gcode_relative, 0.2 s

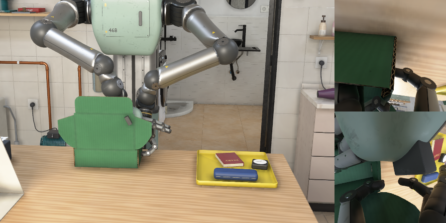R 523 124 80, -6 45 -89, -13 88 46, 27, tips 0 -20 124, 23 102 129, 0 24 130, -23 103 129. L 480 99 18, 45 -6 -89, 0 100 -7, 4, tips 0 13 126, 23 -84 143, 0 -9 128, -23 -78 145. Base. Camera 2025 313 595, -97 -7 -25, -7 100 1

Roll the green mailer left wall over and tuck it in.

T1 G91 G1 X0.0 Y0.0 Z0.0 A0.0 B0.0 C0.0 S38.7
T1 M100 (thumb) 0.0 -2.6 1.4
T2 G91 G1 X-0.9 Y0.0 Z-0.3 A0.0 B0.0 C0.0 S0.2
T2 M100 (thumb) 0.0 4.7 4.0
T2 M100 (middle) 0.0 -5.2 5.0
